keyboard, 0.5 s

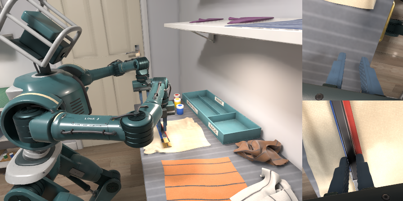R 17 457 755, 0 100 1, 99 0 14, 13. L -62 408 954, 1 100 0, -99 1 -14, 24. Base. Camera 498, -3 39 92, 100 7 0

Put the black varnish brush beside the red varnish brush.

R> d1 f9 z15
